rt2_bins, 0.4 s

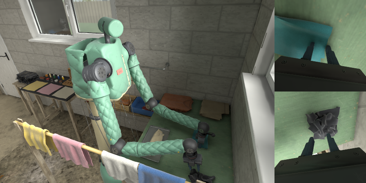R 797 -324 937, 24 0 -97, 97 0 24, 40. L 818 2 814, 0 6 -100, 0 -100 -6, 37. Base. Camera 758 -1064 1974, -35 77 -53, 92 38 -6

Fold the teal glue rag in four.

0 128 128 128 128 128 128 162 128 135 128 127 128 128 205 128 128 128
